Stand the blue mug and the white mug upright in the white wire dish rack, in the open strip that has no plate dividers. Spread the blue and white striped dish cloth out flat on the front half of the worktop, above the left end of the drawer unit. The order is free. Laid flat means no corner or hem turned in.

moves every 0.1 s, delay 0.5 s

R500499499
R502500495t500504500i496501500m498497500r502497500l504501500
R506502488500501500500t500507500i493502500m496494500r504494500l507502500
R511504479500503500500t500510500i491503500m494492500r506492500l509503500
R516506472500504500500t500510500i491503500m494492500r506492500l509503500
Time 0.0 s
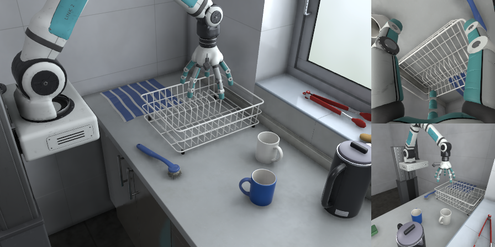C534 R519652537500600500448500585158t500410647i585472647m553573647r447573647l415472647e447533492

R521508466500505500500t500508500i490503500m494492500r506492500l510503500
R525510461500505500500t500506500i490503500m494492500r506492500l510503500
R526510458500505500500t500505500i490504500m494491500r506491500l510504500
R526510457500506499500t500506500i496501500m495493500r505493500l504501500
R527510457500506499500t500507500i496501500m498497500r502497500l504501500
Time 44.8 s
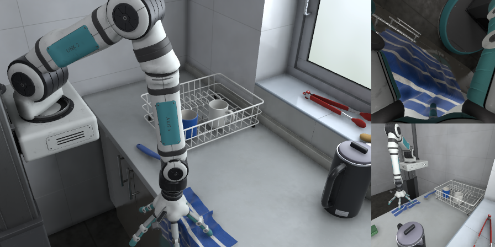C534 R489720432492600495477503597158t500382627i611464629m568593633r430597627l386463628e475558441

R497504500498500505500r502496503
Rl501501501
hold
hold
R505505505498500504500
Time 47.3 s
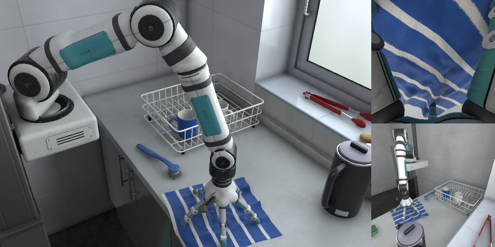C534 R529722449500600500500500600158t500383627i613463628m570596628r430595629l388465629e484568455

R483503493500519500500i500502501m499497502r501498501
R481503492500519500500
R481503491500519500500m499499500r500499500
R481503491499518500500m499499499
R481503491499518501500t500499500i498501502m499499498r498501499l501499501
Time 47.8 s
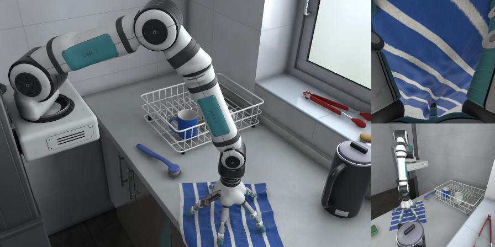C534 R533722449500600500530500595158t500383627i613463628m570597628r431597628l387464628e485570456

R481503491499519501500m499498497r498501498
R481503491499519501500i497500502m500500495r498501499
R481503492499518500500m501502493r499500499
R481503491499517500500m503504491
R479502490498513502500i497501502m503505489r500499500l503501502
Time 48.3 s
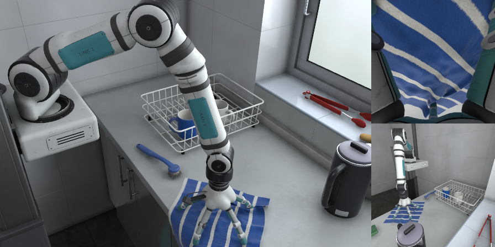C534 R524722445501600501560499580158t500383627i614464628m569596629r432594630l387464628e483567452

R477503488497508503500m502503493l504501503
R474503486497504503500m499499500
R473503485497502504500m498497502
R473503484497501505500i499499500m499498501l499500499
R472502484497500506500i501499499m499497502l498500499
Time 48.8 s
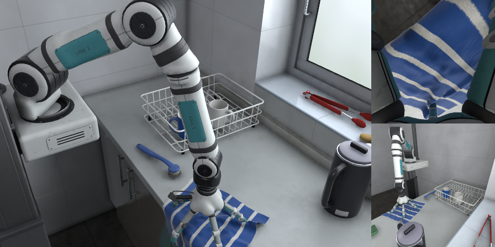C534 R515722440500600501582499557158t500382627i613464628m571597628r430596629l386462627e481564448

R472501485497500507500i503499498m498496502
R474500486496500508500m498495502
R478501487496500507500m497495501r500499501
R482502490497500506500m498496500
R489502495497500506500m499497498
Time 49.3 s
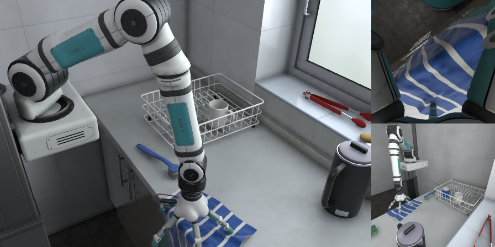C534 R503721433497600497585504552158t500382627i609465631m571598627r430596628l389463630e478561444

Rm500499497r502498502
R497503500m501500495
Rm502501493
Rm502502492r502497503
Rm503503491r502496503
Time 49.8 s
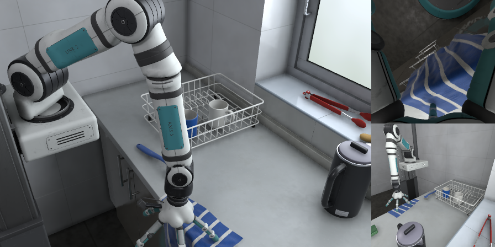C534 R492720426492600495585509552158t500382627i613464629m571598627r429597627l387463629e475559439

Rm503503490
Rm503504489r503496504
Rm500500497r503496504
Rm496496504
Rm496495506
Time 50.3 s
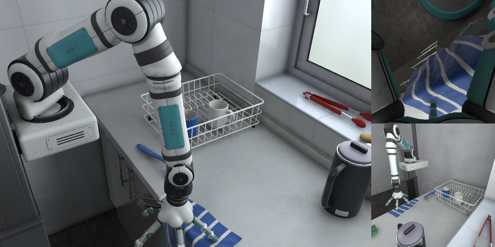C534 R492720426492599493585511552158t500382627i613464629m573599625r429598627l387463629e475559439

Rm496495505r504496504
R498504500m496495505r504496504
R503504503500500503500m495494505r504496504
R509505508m494494504
R516506512499500502500
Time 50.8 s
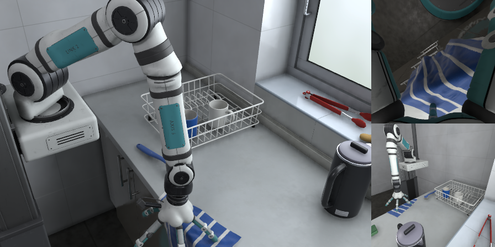C534 R492720426492599493585511552158t500382627i613464629m573600624r429596627l387463629e475559439

R520507515500500502500m496498501
R524509515499501502500m497503497r502500501
R525509516498500502500m499506496r501501500
R524508517498498501500m499508495
R523508518498497501500m500510493r500501499
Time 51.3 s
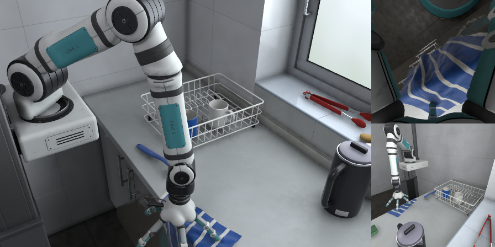C534 R495720428493600495585508552158t500382627i613464629m570592630r431593630l387463629e475559440

R523507519499498500500m501510493r499501499
R522506519499498499500m502510492
R521505521498501500500m504509492r499502499
R520504523499504501500m505508492r499502499
R521503525499507501500m506506492r500501499l502501501
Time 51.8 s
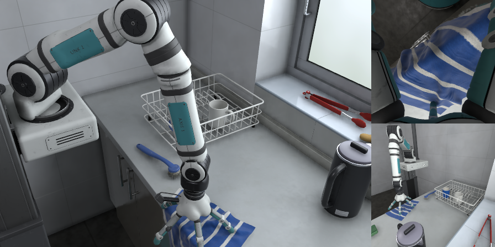C534 R507721436498600500586502550158t500382627i613464629m567590632r432594630l387463629e478561444

R521502527499508501500m505505493
R521502528499508501500l504501503
R521503528499508500500i498501502m505505493
R521503528500508500500l501501501
R521503528500509501500i497501502m505504493r499501499
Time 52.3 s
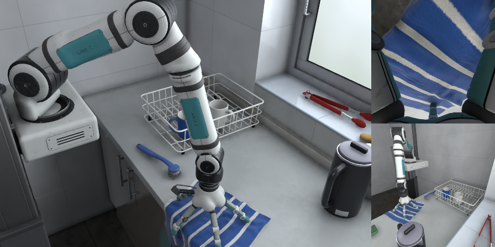C534 R519722446501600501588499548158t500382627i614463627m567597629r430597628l385462626e482565451

R521503527500509500500
R520503526500508500500i497501502r499501499
R516503521500506500500
R512504515499505500500m505507492
R506504509i500501500
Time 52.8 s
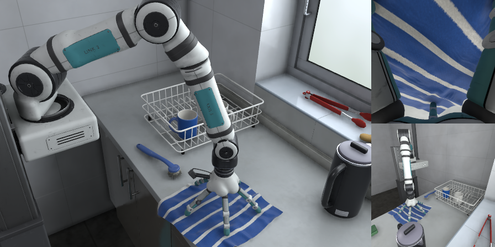C534 R531722461501600500594500534158t500382627i614463627m569596628r431595629l388463629e485568462

Ri501502500m505507492
Rm503504495r501499501
Ri501502500m500500499
Rm499499501
hold
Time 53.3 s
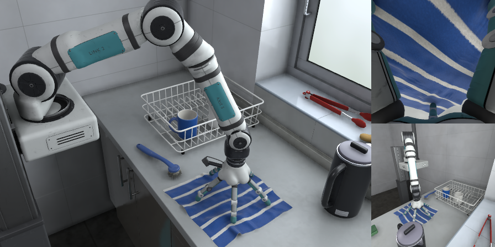C534 R540722471500600501597500523158t500382627i611463629m570596629r430596628l387463628e487572469

hold
R499495500i498501502
R499485500m499499501
R499472500i499500501
R498463500i500499500l499499500
R498455500l499499499
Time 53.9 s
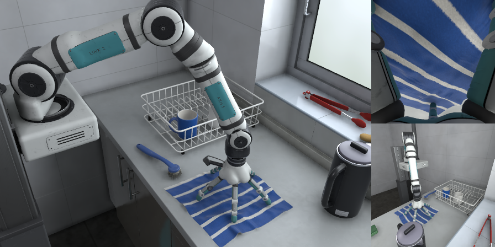C534 R541722472500600500597500523158t500382627i614464628m570596628r430596628l387463628e487573469

R497450501
R493448503
R487450507
R478455511
R471461515
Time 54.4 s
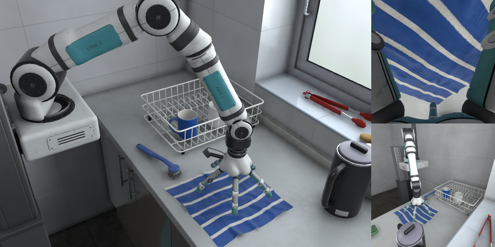C534 R541712472500600500597500523158t500382627i612464629m569595629r431595629l388464629e483565469

R464469518
R460475520
R458478522
R457479522
R456480522
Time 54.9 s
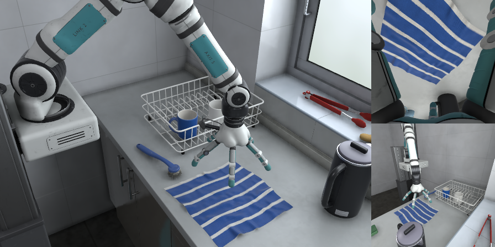C534 R535685475501600500597499523158t500382627i613463629m569595629r431595629l388463628e469545470

R458481521
R463483518
R469486515
R477490511
R484493507
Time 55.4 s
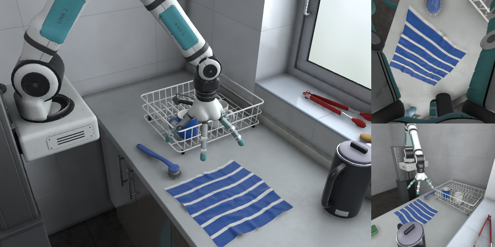C534 R514671487501600499597499523158t500382627i613463629m569595629r431595629l388463628e449530474

R492496503
hold
hold
hold
hold
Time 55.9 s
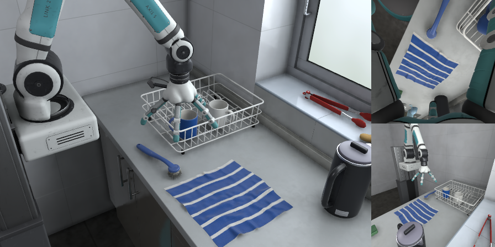C534 R496663496501600499597499523158t500382627i613463629m569595629r431595629l388463628e433523475

R500500498
hold
hold
hold
hold
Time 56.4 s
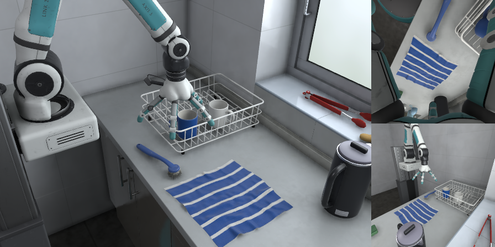C534 R494662497500600499597500523158t500382627i613463629m569595629r431595629l388463628e431523475

hold
hold
hold
hold
hold
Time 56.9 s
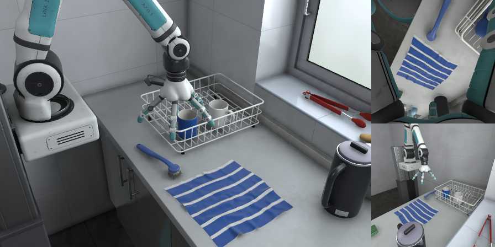C534 R494662497500600499597500523158t500382627i613463629m569595629r431595629l388463628e431523475

hold
hold
hold
hold
hold
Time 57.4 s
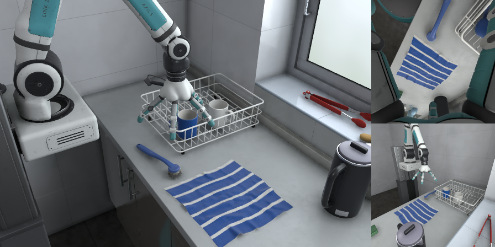C534 R494662497500600499597500523158t500382627i613463629m569595629r431595629l388463628e431523475

done
